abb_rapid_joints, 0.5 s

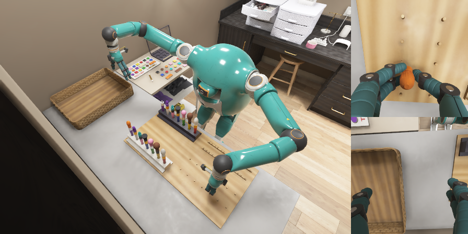R joints 77 105 -34 99 108 -107 -68, 416 -460 266, 0 0 -100, 0 100 0, 126, tips 0 -75 146, 12 74 147, -12 74 147. L joints 87 76 -64 92 -90 85 -143, 537 335 63, 1 0 -100, -100 0 -1, 8, tips 0 12 145, 12 -13 147, -12 -12 146. Torso joints 418. Base. Camera 881 430 955, -47 -45 -76, -67 74 -2
T_ROB_R: MoveAbsJ [77.0,104.9,-33.7,98.5,108.0,-107.0,-67.5], vmax, fine, tool0;
T_ROB_R: g_MoveTo 126.1;
T_ROB_R: Set_thumb [0.0,-74.9,145.6];
T_ROB_R: Set_index [11.5,73.7,146.7];
T_ROB_R: Set_middle [-11.5,73.7,146.7];
T_ROB_L: MoveAbsJ [86.7,76.1,-64.0,92.3,-89.6,85.2,-143.5], vmax, fine, tool0;
T_ROB_L: g_MoveTo 7.7;
T_ROB_L: Set_thumb [0.0,12.1,145.2];
T_ROB_L: Set_index [11.5,-13.1,146.7];
T_ROB_L: Set_middle [-11.5,-12.3,146.1];
Set_torso [418.0];
Set_base [0.0,0.0,0.0];

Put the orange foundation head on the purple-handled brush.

T_ROB_R: MoveAbsJ [77.1,105.0,-33.7,98.5,108.0,-107.1,-67.5], vmax, fine, tool0;
T_ROB_R: Set_index [11.5,73.6,146.8];
T_ROB_R: Set_middle [-11.5,73.6,146.8];
T_ROB_L: MoveAbsJ [93.3,70.6,-63.9,107.1,-89.0,89.6,-122.1], vmax, fine, tool0;
T_ROB_L: g_MoveTo 0.0;
T_ROB_L: Set_thumb [0.0,-4.7,137.2];
T_ROB_L: Set_index [11.5,0.9,141.2];
T_ROB_L: Set_middle [-11.5,-0.9,141.3];
